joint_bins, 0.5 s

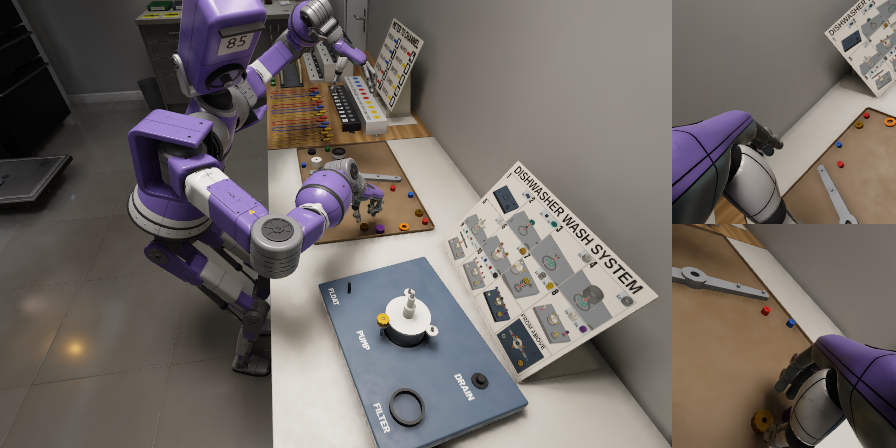R joints 106 43 -88 118 56 -58 39, 479 -29 60, 0 0 -100, 73 68 0, 36, tips 15 21 125, 24 72 125, 7 72 125, -10 40 66. L joints 144 69 -73 126 90 -97 56, 418 238 333, 0 0 -100, -100 0 0, 96, tips 15 12 123, 21 -106 124, 4 -106 125, -13 -107 122. Torso joints 408. Base. Camera 470 -828 730, -7 74 -66, 100 9 -1

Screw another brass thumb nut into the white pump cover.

111 126 123 121 109 139 129 96 128 128 128 128 128 128 128 128 128 128 128 128 128 128 128 128 128 128 128 255 128 128 128 128 128 128 128 128 128 128 128 128 128 128 128 128
